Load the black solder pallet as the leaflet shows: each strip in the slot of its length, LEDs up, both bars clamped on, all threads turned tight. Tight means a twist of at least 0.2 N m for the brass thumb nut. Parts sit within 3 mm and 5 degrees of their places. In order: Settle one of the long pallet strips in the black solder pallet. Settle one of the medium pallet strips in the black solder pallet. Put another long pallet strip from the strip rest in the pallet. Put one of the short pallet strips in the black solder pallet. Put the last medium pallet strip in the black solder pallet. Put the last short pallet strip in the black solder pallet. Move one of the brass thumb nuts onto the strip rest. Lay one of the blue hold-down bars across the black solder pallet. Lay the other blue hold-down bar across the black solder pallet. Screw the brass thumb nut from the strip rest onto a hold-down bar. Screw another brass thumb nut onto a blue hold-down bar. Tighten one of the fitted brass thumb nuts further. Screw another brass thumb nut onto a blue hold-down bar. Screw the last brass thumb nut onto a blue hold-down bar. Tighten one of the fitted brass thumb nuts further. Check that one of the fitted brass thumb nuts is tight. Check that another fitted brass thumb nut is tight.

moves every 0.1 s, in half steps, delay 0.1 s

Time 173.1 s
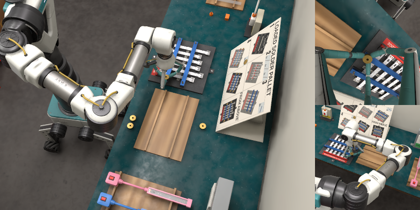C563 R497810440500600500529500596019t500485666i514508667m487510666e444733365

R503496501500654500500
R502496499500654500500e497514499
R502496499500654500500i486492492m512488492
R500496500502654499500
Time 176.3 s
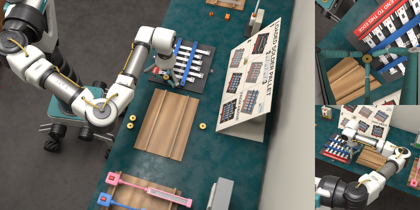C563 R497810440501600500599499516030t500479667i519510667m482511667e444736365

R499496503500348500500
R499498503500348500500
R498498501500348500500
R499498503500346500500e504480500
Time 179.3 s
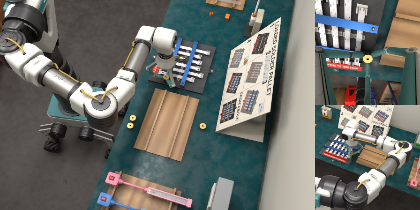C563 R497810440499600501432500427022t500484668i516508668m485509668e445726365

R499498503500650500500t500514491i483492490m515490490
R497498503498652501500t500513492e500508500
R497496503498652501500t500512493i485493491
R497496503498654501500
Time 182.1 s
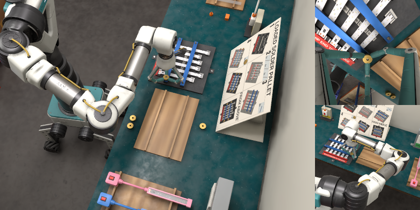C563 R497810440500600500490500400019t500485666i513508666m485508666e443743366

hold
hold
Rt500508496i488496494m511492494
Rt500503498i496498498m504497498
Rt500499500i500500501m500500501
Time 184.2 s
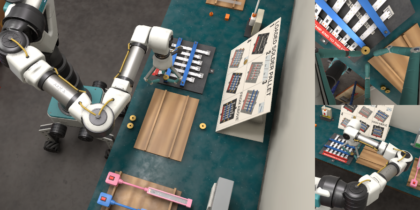C563 R493804435500600500506500400038t500475668i522513667m479512667e441740362

R407492387500376500500
R404496384498370501500
R404498384498368501500
R404498386498368501500
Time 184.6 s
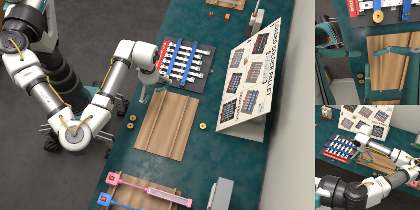C563 R479803417501600500567500426038t500475668i522513667m479512667e425736345

R409502391498374501500
R417508400498386501500
R437520427498414501500
R459528454499444503500
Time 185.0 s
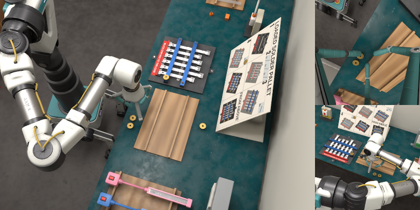C563 R465804399501600500599499483038t500475668i522513667m479512667e405733333

R478522479
hold
R496504500
R498500501500498500500
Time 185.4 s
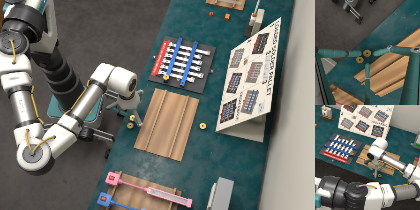C563 R461808395500600500600500500038t500475668i522513667m479512667e397732330

hold
hold
hold
R499510503
R497524503
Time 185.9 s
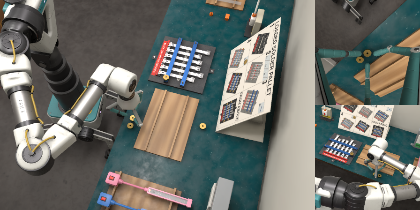C563 R461808395500600500600500501038t500475668i522513667m479512667e397733330

R497536503497498499500e498508501
R499538503
R499536503
R499530503
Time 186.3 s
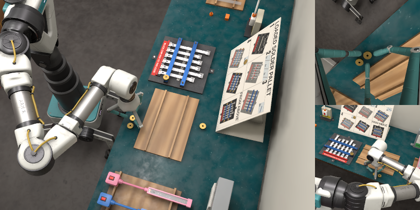C563 R461813395500600500600500502038t500475668i522513667m479512667e397734330

R498520501
hold
hold
hold
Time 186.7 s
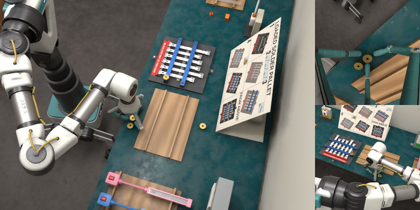C563 R461817395500600499600500502038t500475668i522513667m479512667e397735330

hold
Rt500505500i496498501m504498501
hold
Rt500505500i496498500m504498500
Rt500505500i495497500m505497500
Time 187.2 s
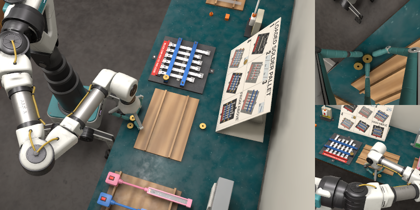C563 R461817395500600499600500502030t500479668i519511668m482511668e397735330

Rt500505500
Rt500505500i496497500m504497500
Rt500502498i498499498m503498498
Rt500505496i493496496m507496496
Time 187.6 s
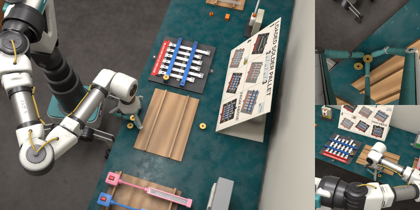C563 R461817395500600499600500502021t500483668i515509668m485509668e397735330

Rt500509494i489494493m511494493
Rt500509495i488493493m511494493
hold
hold
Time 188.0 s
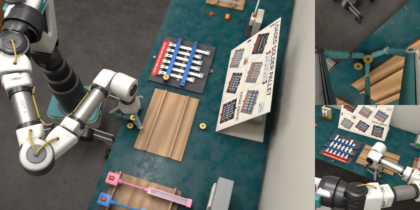C563 R461817395500600499600500502019t500485666i515509667m486508666e397735330

R499478503
R500458504500498500500
R505430517500482500500
R515416535500460500500
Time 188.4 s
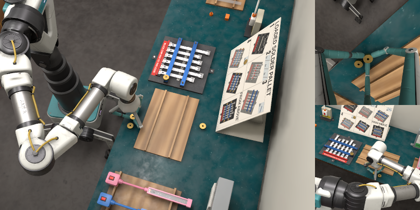C563 R461813395500600499600500503019t500485666i515509667m486508666e397735330

R532428565500426500500
R546452589499396503500e597490540
R557476609499374503500
R560488616498364501500
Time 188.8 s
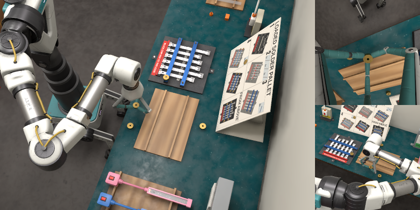C563 R466803405500600500591500542019t500485666i515509667m486508666e406732333

R559494620500360500500
R559496620500358500500
R561498620500358500500e602500583
R561498620500358500500
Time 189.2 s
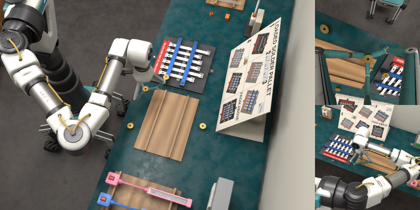C563 R476803423500600499536501593019t500485666i515509667m486508666e425733345

R561498620502358499500
R559498619500358500500
R560496618501358497500
R560496618501358497500e575486605
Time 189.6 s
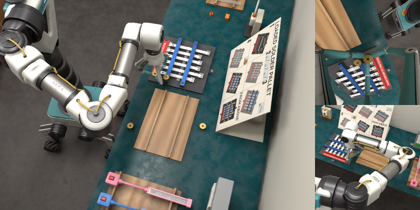C563 R486803442499600500460500592019t500485666i515509667m486508666e441733360

R561498620499356498500
R561498620500356500500t500507497m511496495
R561498620500356500500
R560498618502358499500
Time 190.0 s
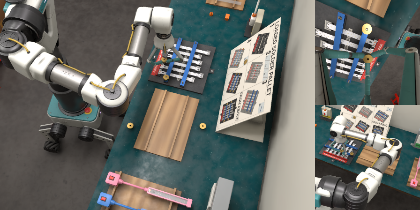C563 R496803461499600499407500536019t500485666i515508667m487508666e453731378

R560498618501358497500
R560496618501358497500e535486624
R558498617501362497500e529486627
R555502609501370497500e521488623
